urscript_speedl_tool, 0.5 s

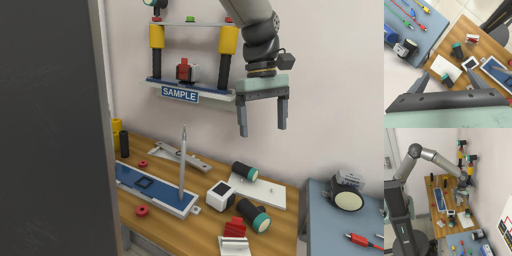R 184 170 435, 18 97 -16, -95 13 -27, 94. Base. Camera 394, 3 38 92, 100 -7 0

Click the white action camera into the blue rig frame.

speedl(in_tool([-0.025, 0.074, 0.100, 0.21, 0.54, -0.41]), a=5)
rq_move(37)
set_base([0.000, 0.000, 0.000])
